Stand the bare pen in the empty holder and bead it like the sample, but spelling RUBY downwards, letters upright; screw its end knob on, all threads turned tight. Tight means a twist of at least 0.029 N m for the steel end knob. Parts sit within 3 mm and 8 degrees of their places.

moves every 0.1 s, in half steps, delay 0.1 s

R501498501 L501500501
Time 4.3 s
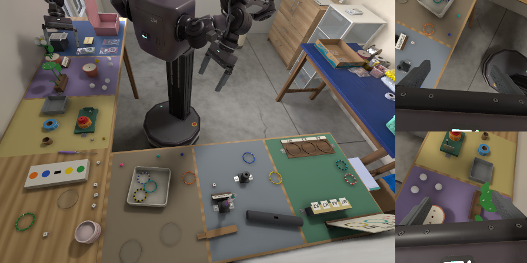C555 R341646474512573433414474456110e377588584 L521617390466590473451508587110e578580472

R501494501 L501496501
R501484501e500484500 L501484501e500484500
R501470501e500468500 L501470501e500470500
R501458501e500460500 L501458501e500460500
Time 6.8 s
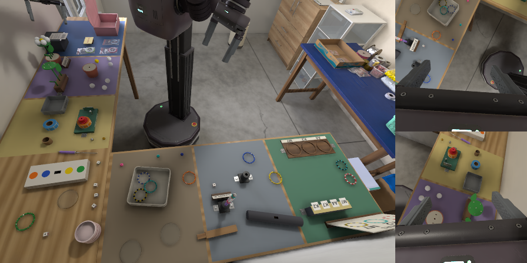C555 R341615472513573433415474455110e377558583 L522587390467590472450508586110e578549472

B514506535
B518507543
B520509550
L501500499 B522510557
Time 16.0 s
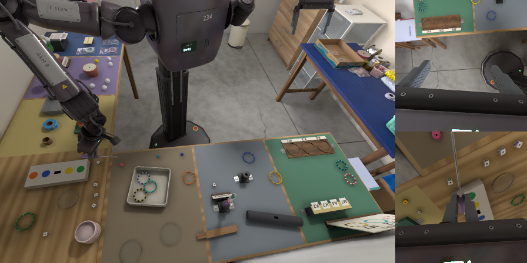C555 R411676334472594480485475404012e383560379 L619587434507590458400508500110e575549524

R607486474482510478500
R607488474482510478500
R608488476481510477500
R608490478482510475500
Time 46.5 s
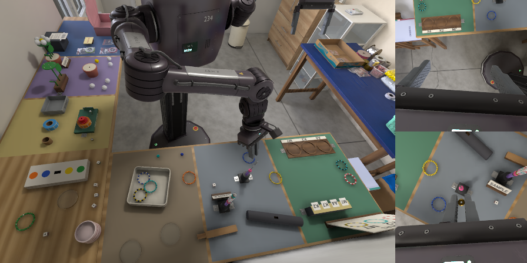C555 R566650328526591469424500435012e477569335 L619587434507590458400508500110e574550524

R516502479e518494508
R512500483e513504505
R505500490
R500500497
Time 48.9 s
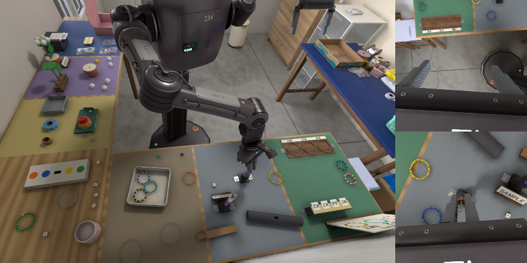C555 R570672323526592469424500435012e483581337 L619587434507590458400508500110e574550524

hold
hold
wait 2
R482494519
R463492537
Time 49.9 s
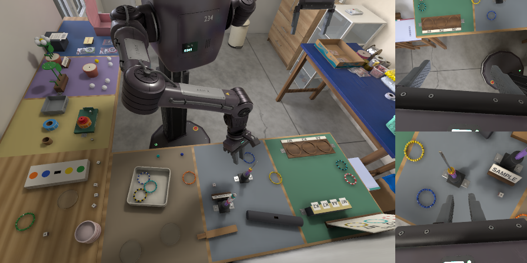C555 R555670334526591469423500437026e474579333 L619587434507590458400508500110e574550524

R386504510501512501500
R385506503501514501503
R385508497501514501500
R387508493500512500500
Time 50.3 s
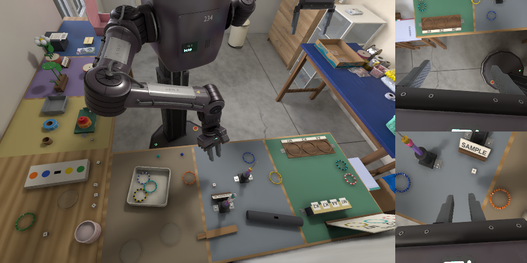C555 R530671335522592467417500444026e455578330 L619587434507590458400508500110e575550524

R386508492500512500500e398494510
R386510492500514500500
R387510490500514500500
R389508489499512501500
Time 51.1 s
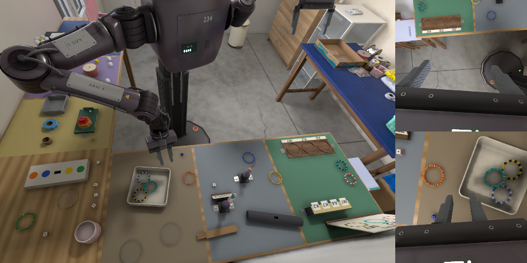C555 R480675331515592463407500462029e404580347 L619587434507590458400508500110e575550524

R387510493500512500500e408506627
R386510494499514501500e426500629
R387510496499514501500e443496627
R388510497499512499500e463492625
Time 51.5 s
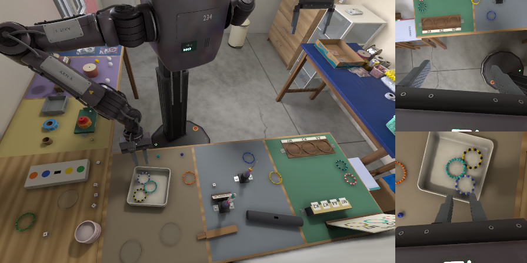C555 R455677329511591461404500472029e383582375 L619587434507590458400508500110e575550524

R388512500497512500500e472488614
R385512503499512501500e485488601
R388514503499512499500e494482585
R392520505499512499500e499488569
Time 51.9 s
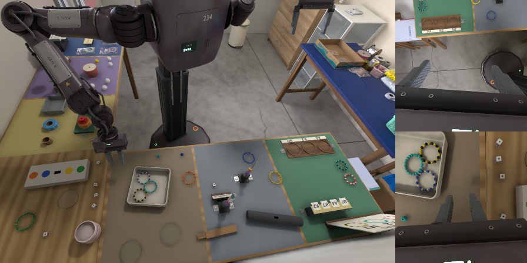C555 R430680329508591459402500481029e376579400 L619587434507590458400508500110e575550524

R402524504499510501500
R418528503499508501500
R442528499
R465524494
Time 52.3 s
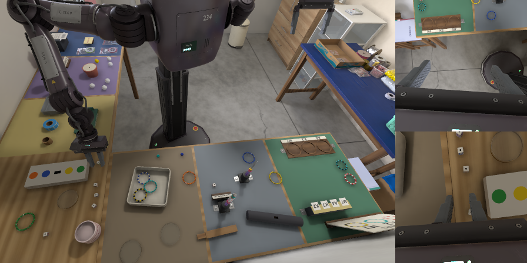C555 R410686329505591458401500488029e376577411 L618587434507590458400508500110e575550524

R486514497
hold
hold
hold
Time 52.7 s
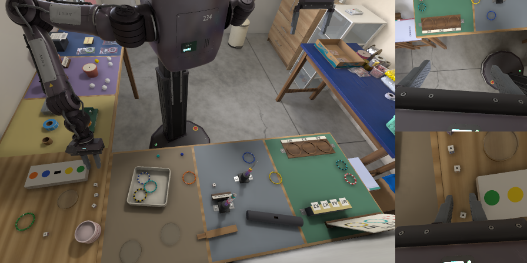C555 R407689328505591458401500487029e376577409 L618587434507590458400508500110e575550524

hold
hold
R501500501e498508504
hold
hold
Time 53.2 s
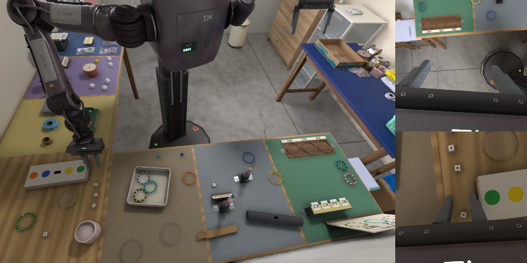C555 R407689329505591458401500488029e376578410 L618587434507590458400508500110e575550524

hold
R505502485
R507508469
R509514454500502500500
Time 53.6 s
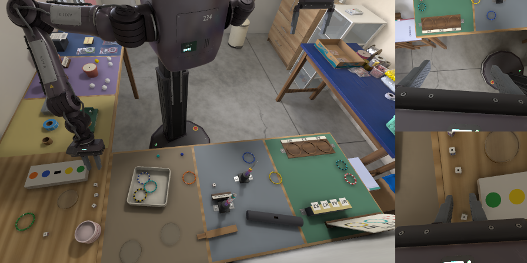C555 R408689326505591458401500487029e376578408 L618587435507590458400508500110e575550524

R509516445
R509516445500502500500
R507520455e508502435
R505522470e511492438
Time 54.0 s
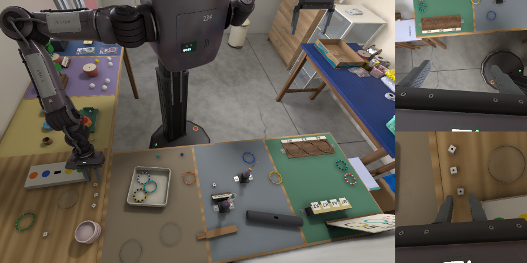C555 R410693316505591458401500489029e377581395 L618587434507590458400508500110e575550524

R502522485e510492452
R502512496e505494473
hold
R500498503
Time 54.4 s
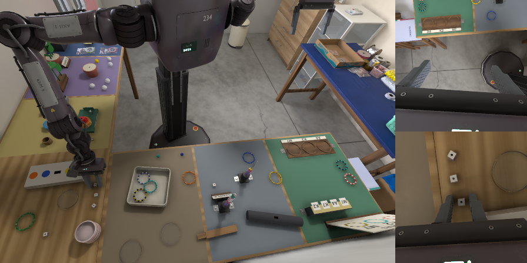C555 R410697311505591458401500489029e379579385 L619587434507590458400508500110e575550524

R499498501499502499471
hold
R500498503500500500500
hold
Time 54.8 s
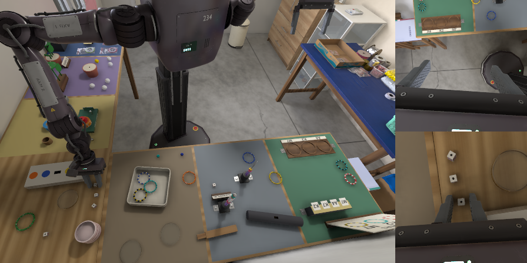C555 R410697311505590458401501490029e379579385 L618587434507590458400508500110e575550524

hold
hold
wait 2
R501476501
R508452500500498500500
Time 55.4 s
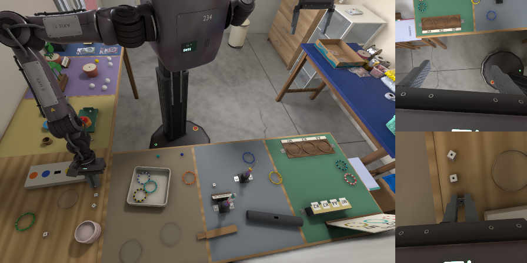C555 R410697312505591458401500490011e379579385 L618587434507590458400508500110e575550524

R531436504501492501500
R558428506503484503500e495500524
R579434509507476504500
R595444508508470506500
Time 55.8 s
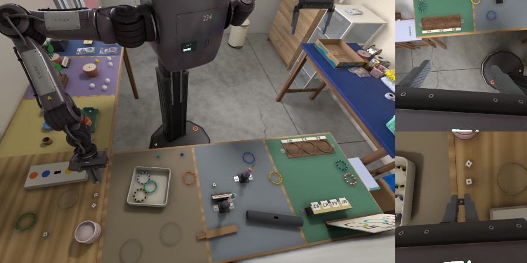C555 R419682312507591460402499481011e377578392 L618587434507590458400508500110e575550524

R603454508507466504500
R603460508506464503500
R604466509507464502500
R607468510507466502500
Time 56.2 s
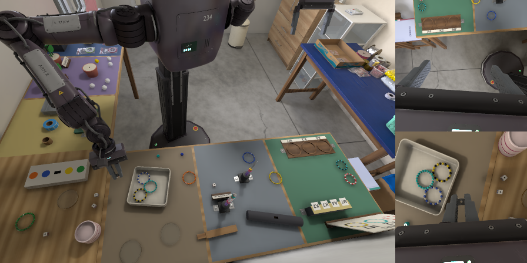C555 R442672314514594467410497456011e379579383 L619587434507590458400508500110e575550524

R609470508506466503500
R607472510504464502500
R609474511504464499500
R609474511504464499500
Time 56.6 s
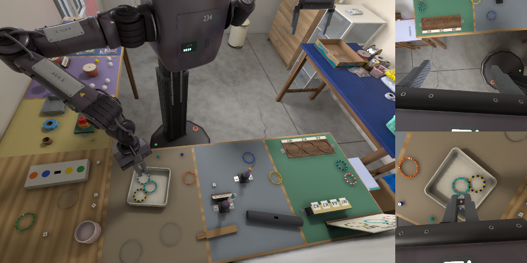C555 R466666316520595476426499433011e387580366 L619587434507590458400508500110e575550524

R609476511501464499500e564494422
R607478510501466499500
R609478508502466496500
R609480511502464496500
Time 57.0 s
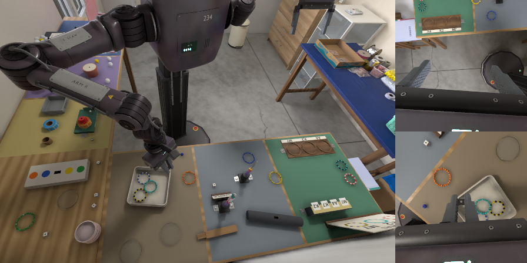C555 R488662317525595483444500417011e401579349 L619587434507590458400508500110e575550524

R607480510502464496500
R607480510500464494500e582492453
R609480511499466493500e581488460
R609480511499466493500
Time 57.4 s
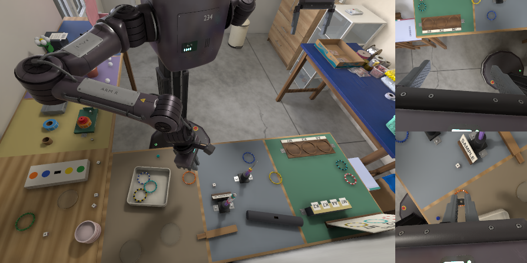C555 R515657320532594493472503404011e419578337 L619587434507590458400508500110e575550524

R607480510499466493500
R607480510497466491500
R607482510496466490500
R604482509497468491500
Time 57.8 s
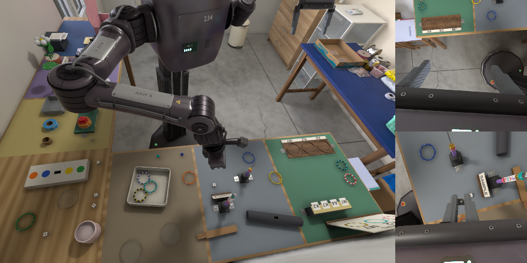C555 R540653322538592502499502400011e438577331 L619587434507590458400508500110e575550524

R596484509497474494500
R583486507497482494500
R561488506
R538490503500498497500
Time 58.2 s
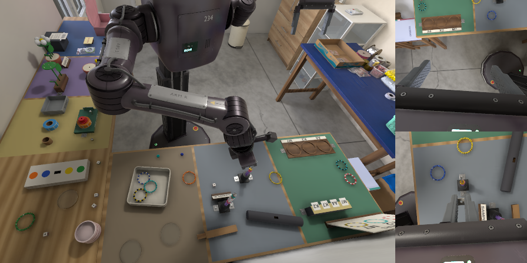C555 R561650324541591508516501401011e458576330 L619587434507590458400508500110e574550524

R517494501
R501498501499500499500
hold
hold
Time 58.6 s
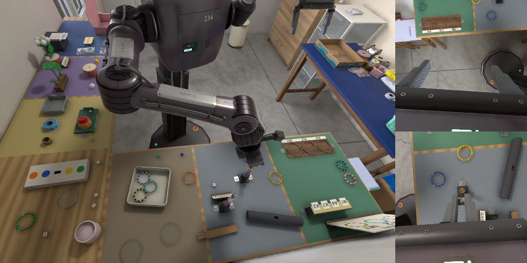C555 R565650324542590507517500401011e463576331 L619587434507590458400508500110e574550524

hold
hold
R497498500
R496498498
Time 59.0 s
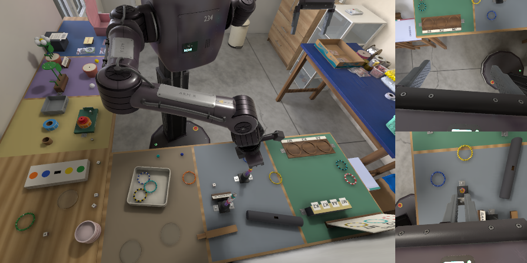C555 R565650324542590507517500401011e463576331 L619587434507590458400508500110e574550524

R493498498
hold
hold
hold
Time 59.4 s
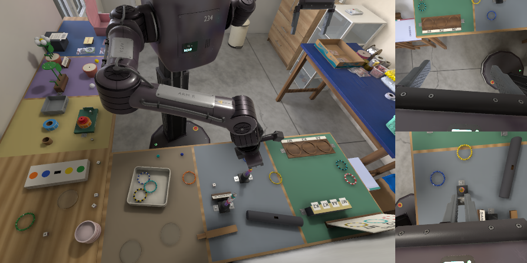C555 R564650324542590507517500401011e462576331 L619587434507590458400508500110e574550524

R508498503
R517500503
R521500505
R521502505
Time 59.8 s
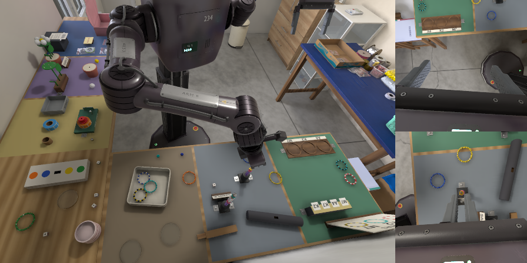C555 R567650324542591507517500401011e464576331 L619587434507590458400508500110e574550524

R517500503
R508500500
R501500501
R497504503
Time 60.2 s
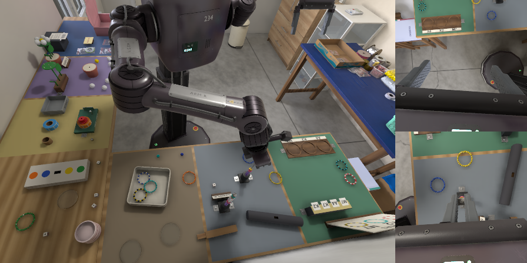C555 R571650324542591507517500401011e469576332 L619587434507590458400508500110e574550524

R496506501
R497506500
R497504500
R497502503
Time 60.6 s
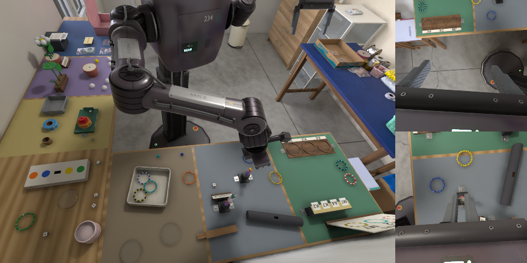C555 R571652324542590507517500401011e469577332 L619587434507590458400508500110e574550524

R496502501
hold
hold
hold
R499510501
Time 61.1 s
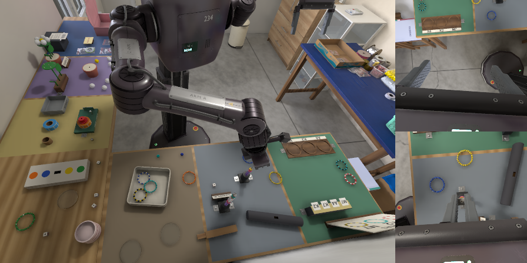C555 R571652324542590507517500401011e469577332 L619587434507590458400508500110e574550524

R497526503
R497540503
R497544500
R496548501
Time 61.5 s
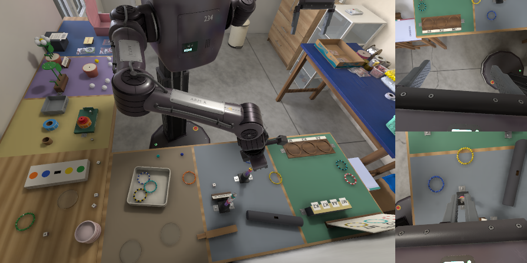C555 R571658324542591507517500401011e469580332 L619587434507590458400508500110e574550524

R497546503
R497536503
R499524501500500500515
hold
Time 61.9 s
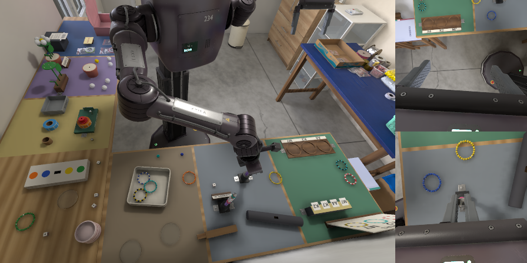C555 R571668325542590507517500401011e470585333 L619587434507590458400508500110e574550524

R497502500
hold
hold
hold
hold
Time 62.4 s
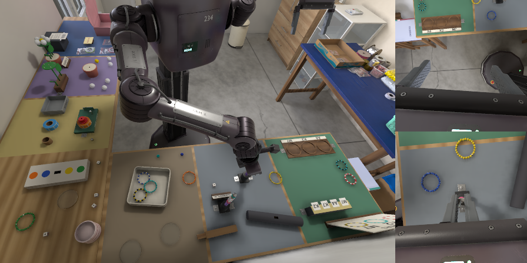C555 R571669325542591507517500401011e471586333 L619587434507590458400508500110e574550524

hold
hold
hold
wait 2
R473494498
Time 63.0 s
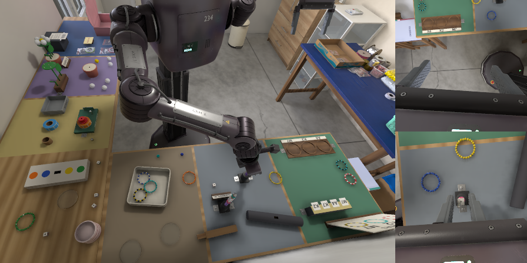C555 R571669325542591507517500401026e471586333 L619587434507590458400508500110e574550524

R447490492
R418488489501506501500
R397488489501514504500e414482490
R390490490503524506500
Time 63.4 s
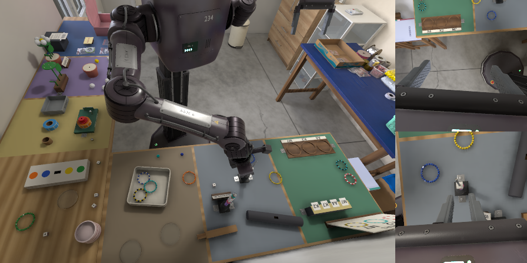C555 R560668323541591507515501401026e460585331 L619587434507590458400508500110e574550524

R393494493505532509500
R397498495505534512500
R398500496504536510500
R397502500503538509500
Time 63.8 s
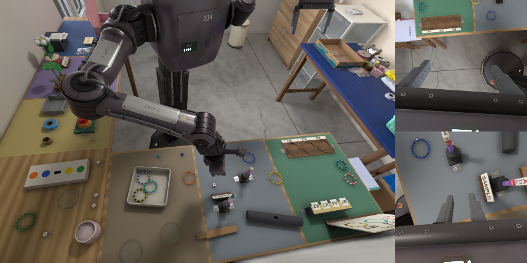C555 R537667321536593500492503400026e440582331 L619587434507590458400508500110e574550524

R395504502503538509500
R395504505503536509500
R396506506501536507503
R398508508500538506500
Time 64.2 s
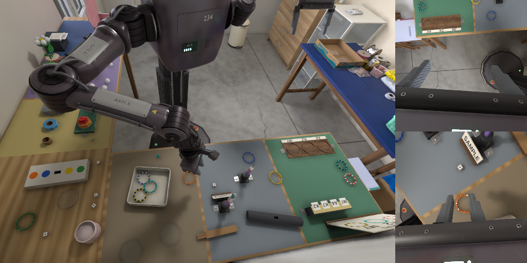C555 R517667321530595493467504406026e422582336 L619587434507590458400508500110e575550524

R399510512500538506500
R399510515500538506500
R399510515498538504500
R399512515498538504500
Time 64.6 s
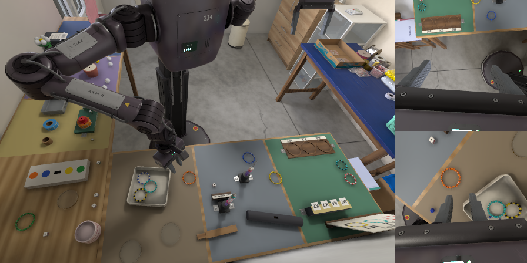C555 R491669323522596485438502422029e406582345 L619587434507590458400508500110e575550524

R399512518498538504500
R399512520497536503500
R400514522496536501500
R403514522494538500500
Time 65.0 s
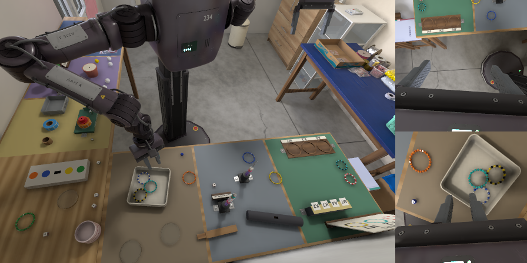C555 R472672326515596478420499440029e391581360 L619587434507590458400508500110e575550524

R404516523494538500500e453490590
R403518525494538500500e460490595
R404516523492538500500e470486599
R403518528492536500500
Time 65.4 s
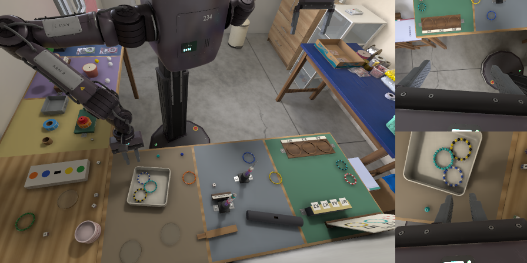C555 R447676331507595470405497469029e380579381 L619587434507590458400508500110e575550524

R404520529492536497500
R404522529490536495500
R404524526489536497500
R410526524490530498500e503484565
